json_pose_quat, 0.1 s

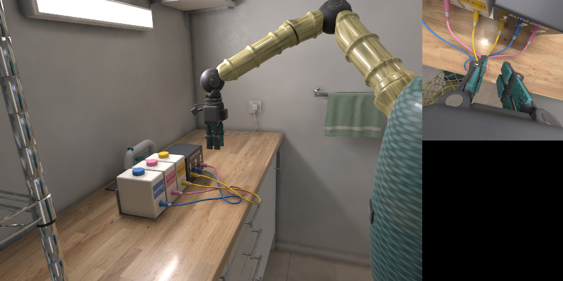R 696 -312 189, 0 0 -100, 8 -100 0, 30. Base. Camera 276 607 502, 41 -87 -29, -91 -42 -5
{"arm": {"position": [0.696, -0.312, 0.189], "rotation": [0.001, -0.999, -0.038, -0.002], "gripper": 0.030}, "base": [0.000, 0.000, 0.000]}

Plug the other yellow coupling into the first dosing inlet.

{"done": true}
